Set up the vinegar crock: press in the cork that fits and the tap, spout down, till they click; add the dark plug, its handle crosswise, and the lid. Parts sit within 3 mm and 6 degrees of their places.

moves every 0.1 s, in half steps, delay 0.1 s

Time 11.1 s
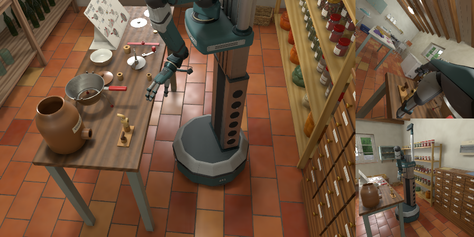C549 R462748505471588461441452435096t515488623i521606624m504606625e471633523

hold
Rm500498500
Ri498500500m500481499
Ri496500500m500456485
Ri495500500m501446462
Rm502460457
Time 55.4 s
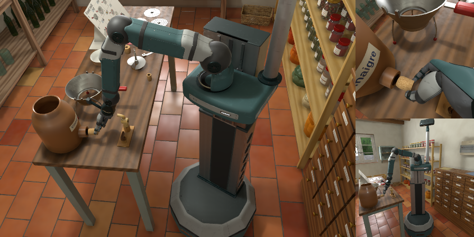C549 R385777480451570448504562579016t515526624i515568625m507545562e442641480

R488500500
R488500500
R487500499
R486500501
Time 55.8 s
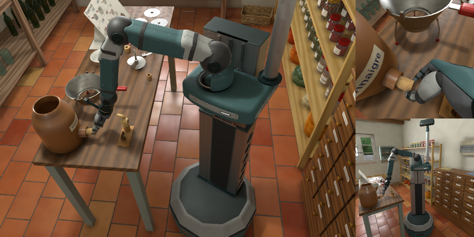C549 R382777481451570448503562579016t515526624i515568625m507545562e441642480

R486500501
R483500502
R481500501
R484500500
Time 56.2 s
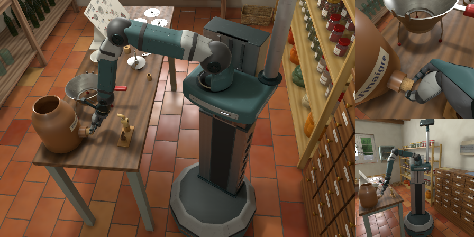C549 R379777481451570447503562579016t515526624i515568625m507545562e441644479

R490498501500500500500
hold
hold
R500500500
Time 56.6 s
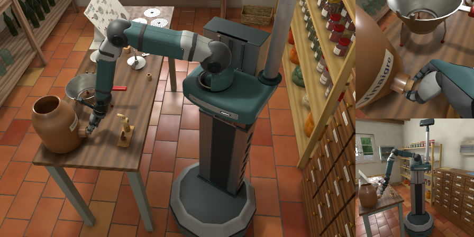C549 R377777481451570447503562579016t515526624i515568625m507545562e441644479

R498500499t503517496i502484496m500500501
R494500499t504528490i504473489m500500502
R488500500t505537484i506464483m500500501
R490502501t504537484i507464483
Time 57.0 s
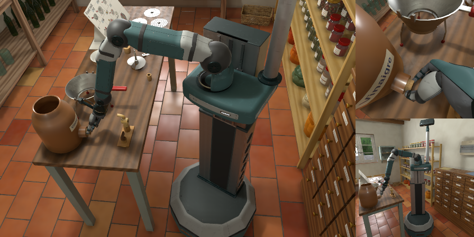C549 R376777481451570447503562579015t516526624i515567625m507545564e441645479

R488500500500500500500t505538484i507463483
R468500502m500500499
R450500503
R467498501
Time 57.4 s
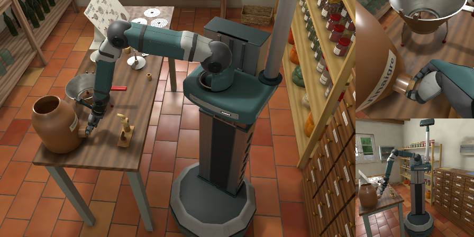C549 R375778481452570447504562578014t513527624i515567625m507545563e440646479

R484496500
R494498499
hold
Rt506538483
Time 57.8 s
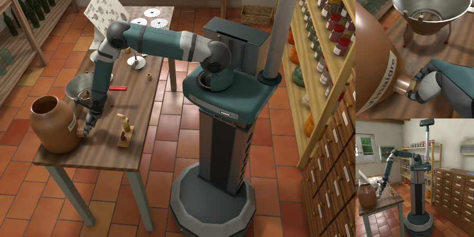C549 R373777481452570447504562578014t514527624i515567625m507545563e440646479

hold
Rt505536485i506465484
R503498499t505533487i506468486
R507498500t504531488i505470487
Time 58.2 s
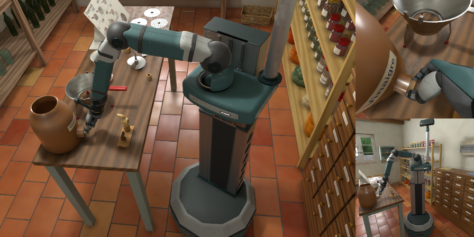C549 R373777481452570447504562578014t514527624i515567625m507545563e440646479

R507500500t503525491i504475491
hold
hold
hold
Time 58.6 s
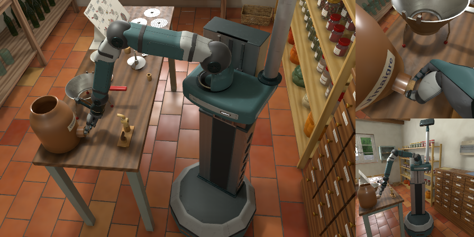C549 R374777481451570447504562579015t514526624i515567625m507545563e440645479

R497500501
Rt502520494i503481494
Rt501507499i501493499
Rt500499500i500501500
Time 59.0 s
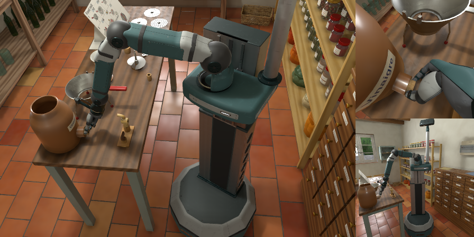C549 R373777481451570447504562579015t514526624i515567625m507545563e440646479

Rt500497500i500503500
Rt500496500i500505500
Rt501490500i500510500m500499505
Rt501493500i500507500m500498507
Rt501496500i500503500m500498507
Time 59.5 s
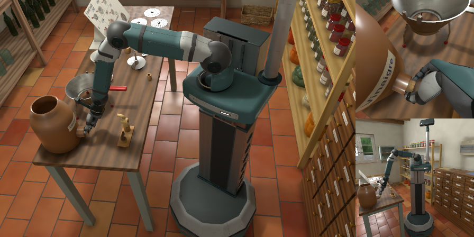C549 R373777481451570447503562579024t514520624i515574626m507544564e440646479

Rm500500506
R510500499m500501504
R519502499t500501500m500501503
R523502500
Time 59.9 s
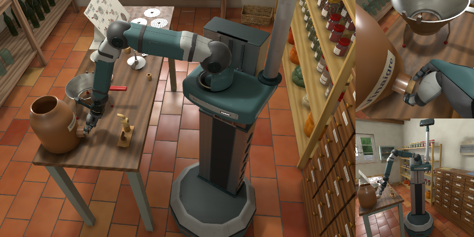C549 R375777481451570447503562579029t515516624i515577626m507543573e441645479

R522500499
R513500498
R505500499
hold
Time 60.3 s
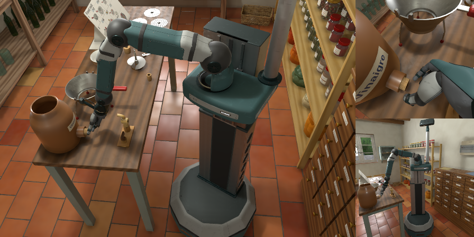C549 R378778481451570447503562579028t515517624i515577626m507544574e441644480

R500500500t500505500i500495500
hold
Ri500494500
Rt500504500i500494500
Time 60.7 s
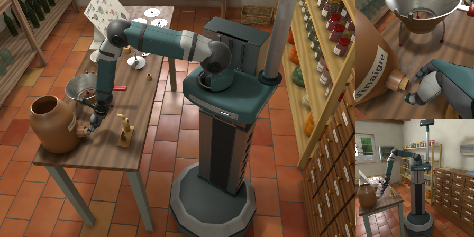C549 R378778481451570447504562579022t515521624i515573626m507544574e441644480

Rt500504500i500494500
Rt500504500i500494500
Rt500504500i500494500
Rt500504500i501494500
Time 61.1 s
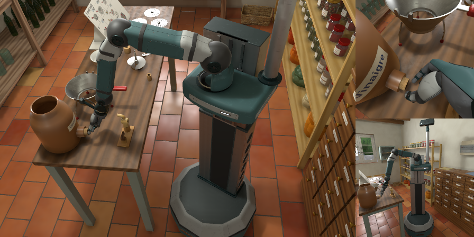C549 R378778481451570447504562579014t515525624i515565626m507544574e441644480

Rt500504500i501494500
Rt500504500i501494500
Rt500504500i501494500
Rt500505500i501494500
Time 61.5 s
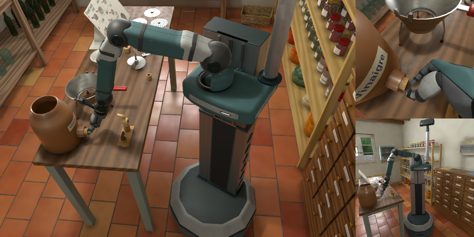C549 R378778481451570447504562579006t515530624i516558626m507544574e441644480

Rt499505500i500494500
Rt500505500i500495499
Rt500505500
Rt500505500
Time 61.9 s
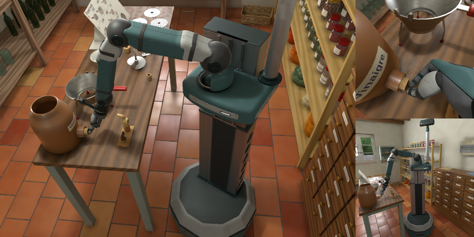C549 R378778481451570447504562579000t515536624i517551625m507544574e441644480

Rt500505500
Rt500506500
Rt500505498i500496499
Rt500505498i501494498m500500497
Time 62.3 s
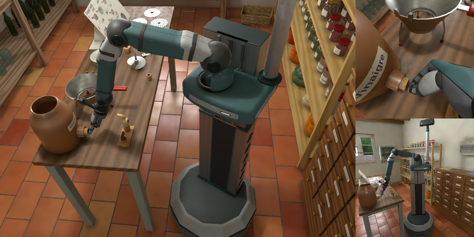C549 R378778481451570447504562579000t515539625i517552625m507544574e441644480

Ri501494498
R497500501m500500497
R493500500m500500497
R472502500
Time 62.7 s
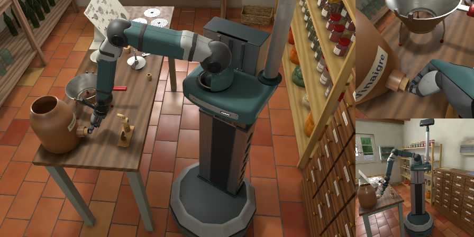C549 R378778481451570447504562579000t515540624i517551625m507544571e441644480

R442504500i501496499
Rt502511497i501491497
R496498500t505526490i504479490
R523502500t507530486i506473485m500500498
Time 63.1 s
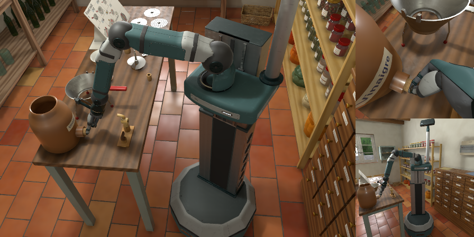C549 R374778481452570447504562578000t512540624i517549625m507544569e440647479

R525502501t503504499i500499500m500500499
Rt504502500i499503501m500500502
Rt506518494i503486494m500500503
Rt508539479i508464477m500500499
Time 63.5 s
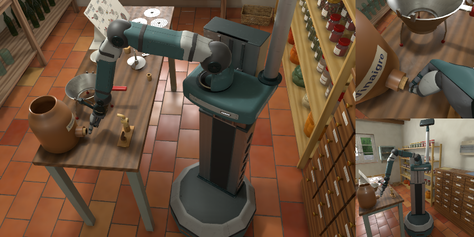C549 R377778481451570447503562579000t512541624i517551625m507544569e441645480

R500500500t506532484i506470483m500500497
Rt506517494i503484493
Rt511527484i505480485m500500499
R500500500500502500500t505490505i498514504m500500497
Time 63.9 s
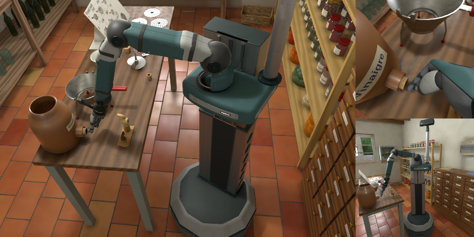C549 R377778481451570447503562579000t509552620i519538620m507544567e441645480

R501498503499506506500t505490506m500499501
R503494506497510512500t507506500i501499498m500500498
R506486513496518519500t507501501i501503501m500500497
R508482518493522524500t506497502i500508503m500500498
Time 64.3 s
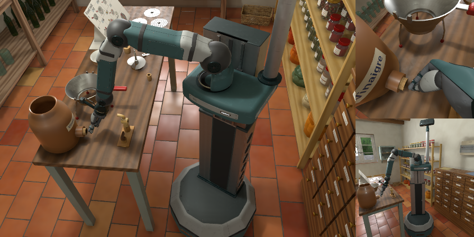C549 R377777482445566449504563578000t507549623i519540619m506546567e441644480

R508478521493524524500t505496502i500509503m500498500
R507478523494520522500i501507503m500498501
R506478522496514514500t504498501
R505480519498510508500i501506503
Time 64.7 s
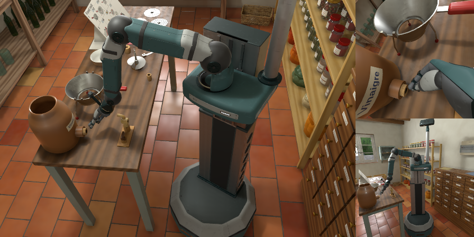C549 R378772487427553457505567574000t508548624i520542620m506546568e442641482

R502486513
Rt503498501i501505502
hold
Ri501505502
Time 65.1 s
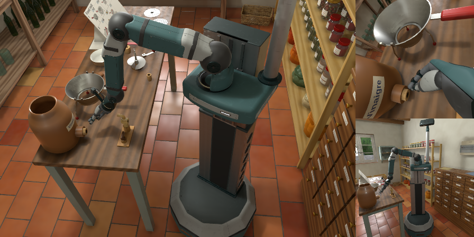C549 R378769489425551458506568573000t509548624i520543620m506545568e443640483

Rt500496501i501507503
Rt500492502i501511504m500499502
Rt499480503i502523506m499500523
Rt499465502i503544504m498518547
Rt502454498i503542501m498551551
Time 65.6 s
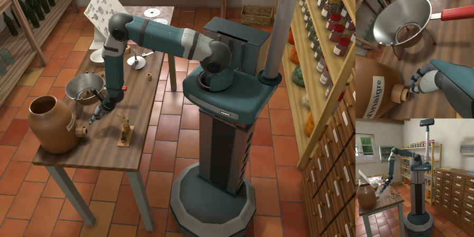C549 R378769489425551458506568573000t508539626i522556625m506543575e443640483

Rt504464497i501530497m499560531
Rt505475496i499515497
Rt503488497m500519500
Rt502495498
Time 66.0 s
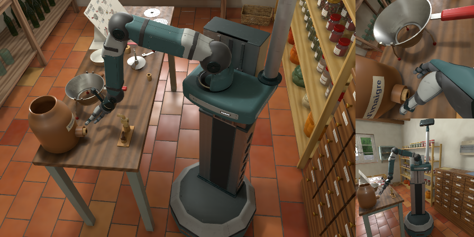C549 R378769489425551458506568573092t512493624i524600625m504600626e443640483

Ri499501500
Rt501503502i499498501m500498500
R493504496t501507502i499495501m500495500
R483512490500498500500t501509502i499493500m500493500
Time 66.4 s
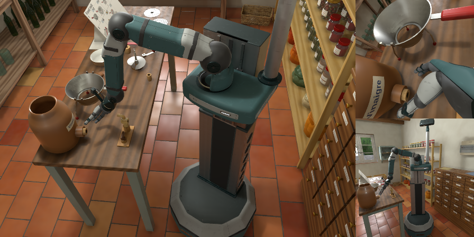C549 R378769489425551458506568573096t514490623i522602625m504605625e442641483

R477518484500496500500t501508501i499495500
R473520482500496500500i499496500m500495500
R472520484500496500500t501504500i499496500m500495500
R472516484500496500500t500504500i500495500m500495500
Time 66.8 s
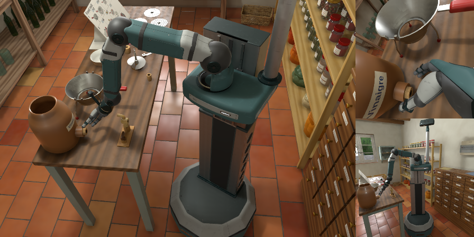C549 R373773486426551456504568573082t515499625i521594625m504598625e441646481

R476516486t500504500m500495500
R479514488500498500500t500504500i500497500m500495500
R484512488500498500500m500495500
R484510491500498500500t500506500i500495500m500498500
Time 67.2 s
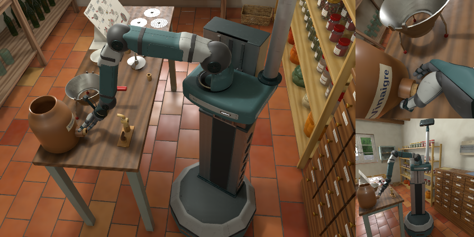C549 R368777483427551455503568573072t515504625i521590625m504591625e439650479

R491508495500498500500t500501500i500499500m500499500
Rm500499500
hold
Rt500504500i500495500m500495500
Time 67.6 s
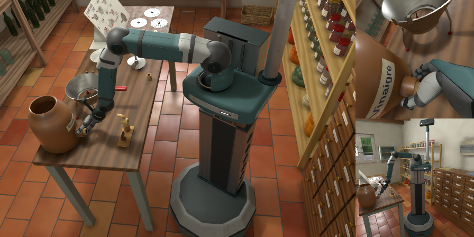C549 R366778482428551454502568573068t515506625i521588625m504589625e439651479

Rt500504500i500495500
Rt500504500i500495500m500495500
Rt500504500i500495500m500495500
Rt500504500i500495500m500495500
